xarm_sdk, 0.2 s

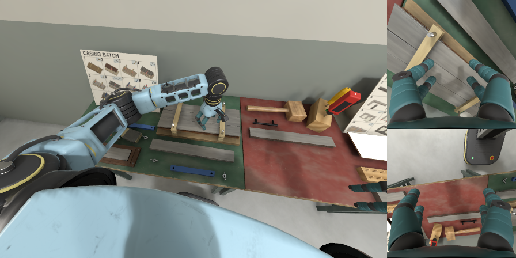R 245 -403 291, 0 0 -100, 0 100 0, 112, tips 19 -66 131, 19 66 131, -19 66 131, -19 -66 131. L 472 44 128, 1 0 -100, -74 68 -1, 62, tips 19 39 131, 19 -39 131, -19 -39 131, -19 39 131. Base. Head 16 58. Camera 119 17 618, 51 15 -85, 27 -96 0
right.set_servo_cartesian([244.7, -402.8, 290.6, 179.7, 0.0, 180.0])
right.set_gripper_position(850)
right.move_thumb(18.6, -65.9, 131.1)
right.move_index(18.6, 65.7, 131.2)
right.move_middle(-18.6, 65.7, 131.2)
right.move_ring(-18.6, -65.7, 131.2)
left.set_servo_cartesian([472.1, 43.6, 128.2, -179.5, 0.2, -132.5])
left.set_gripper_position(471)
left.move_thumb(19.0, 39.0, 130.7)
left.move_index(18.6, -39.1, 130.8)
left.move_middle(-18.6, -39.5, 130.8)
left.move_ring(-18.6, 39.5, 130.9)
base.move(0.0, 0.0, 0.0)
head.move(15.9, 58.0)

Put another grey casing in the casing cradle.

right.set_servo_cartesian([244.7, -402.4, 290.7, 179.9, 0.0, 180.0])
left.set_servo_cartesian([450.3, 68.9, 126.1, -179.8, -0.2, -120.5])
left.set_gripper_position(473)
left.move_thumb(18.9, 39.2, 130.8)
left.move_index(18.6, -39.2, 130.7)
left.move_middle(-18.6, -39.7, 130.7)
left.move_ring(-18.6, 39.8, 130.9)
base.move(0.1, 0.2, 0.0)
